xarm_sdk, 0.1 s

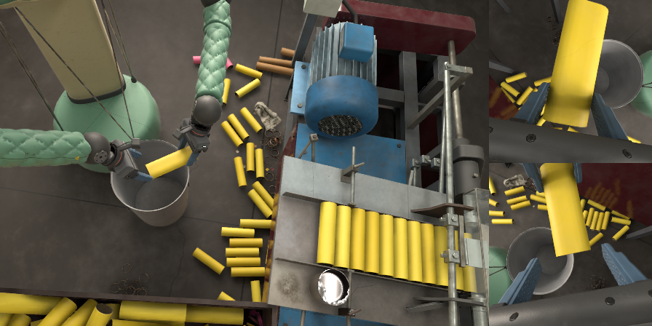R 622 135 814, 6 49 -87, 98 14 14, 86. L 610 278 778, 18 -42 -89, -98 -13 -14, 59. Camera 1121 189 1954, -33 21 -92, 35 93 9
right.set_servo_cartesian([621.6, 134.9, 814.2, 170.7, -27.9, 102.3])
right.set_gripper_position(665)
left.set_servo_cartesian([610.2, 278.4, 778.2, -171.1, -26.1, -86.3])
left.set_gripper_position(458)

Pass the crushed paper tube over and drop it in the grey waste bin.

right.set_servo_cartesian([622.0, 138.5, 810.0, 170.7, -27.9, 102.2])
left.set_servo_cartesian([610.2, 278.7, 778.2, -171.1, -26.2, -86.3])
left.set_gripper_position(433)
